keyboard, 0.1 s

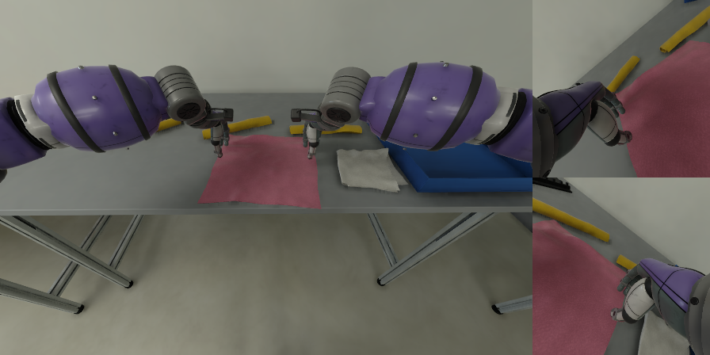R 122 331 435, 0 100 2, 1 -2 100, 35, tips 15 22 124, 21 72 125, 4 72 125, -13 73 122. L -128 333 444, 0 100 2, -8 2 -100, 36, tips 15 -21 124, 21 -72 125, 4 -73 125, -13 -73 121. Base. Head 0 46. Camera 1239, 0 72 70, 100 0 0

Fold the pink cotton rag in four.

R> f3 s6 L> f3 s6 x1
